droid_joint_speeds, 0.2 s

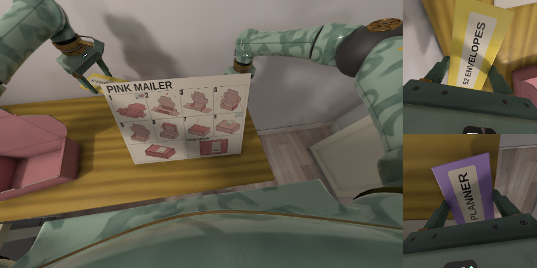R joints 98 29 -113 66 122 -81 50, 603 -231 839, 1 0 -100, 17 -99 0, 88. L joints 88 37 -70 65 117 -121 -48, 613 309 946, 0 0 -100, -91 42 0, 79. Torso joints 286. Base. Head -8 62. Camera 152 -9 1302, 46 -7 -88, -14 -99 0

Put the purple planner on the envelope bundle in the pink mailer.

[0.14, 0.03, 0.04, 0.08, 0.11, -0.18, 0.10, 0.27, 0.00, -0.02, 0.00, -0.03, -0.01, 0.00, -0.02, 0.33, 0.000, 0.000, 0.000, 0.00, 0.00, 0.00]
